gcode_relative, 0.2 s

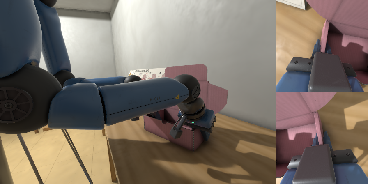R 541 -168 24, 55 15 -82, 28 -96 0, 14. L 481 33 26, 55 17 -82, 29 -96 0, 14. Base. Camera 178 -442 264, 41 90 -18, 90 -42 -7

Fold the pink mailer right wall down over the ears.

T1 G91 G1 X-4.1 Y2.5 Z4.1 A0.4 B-0.1 C-1.0 S11.9
T2 G91 G1 X0.5 Y3.2 Z0.6 A-0.3 B0.0 C-0.9 S12.5
